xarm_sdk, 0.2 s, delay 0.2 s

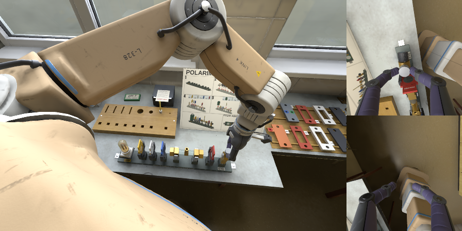R 277 -330 212, -1 0 -100, -95 -32 1, 35, tips 0 -26 146, 0 25 147. L 400 61 139, 0 0 -100, -90 -43 0, 19, tips 0 19 145, 0 -17 146. Base. Head 41 50. Camera 75 48 652, 48 42 -77, 66 -75 0
right.set_servo_cartesian([277.0, -330.4, 211.7, 179.5, 0.2, -71.3])
right.set_gripper_position(233)
right.move_thumb(0.0, -25.8, 146.0)
right.move_index(0.0, 25.4, 146.7)
left.set_servo_cartesian([400.4, 60.7, 138.6, 179.9, 0.1, -64.6])
left.set_gripper_position(130)
left.move_thumb(0.0, 18.6, 145.2)
left.move_index(0.0, -17.3, 145.9)
base.move(0.0, 0.0, 0.0)
head.move(41.3, 50.3)

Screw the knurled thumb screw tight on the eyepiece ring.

right.set_servo_cartesian([276.7, -330.4, 211.9, 179.5, 0.1, -71.3])
right.set_gripper_position(235)
right.move_thumb(0.0, -25.9, 146.0)
right.move_index(0.0, 25.7, 146.8)
left.set_servo_cartesian([399.6, 60.7, 139.9, 179.9, 0.2, -41.4])
left.set_gripper_position(181)
left.move_thumb(0.0, 22.6, 145.5)
left.move_index(0.0, -21.3, 145.9)
base.move(0.0, -0.2, 0.0)
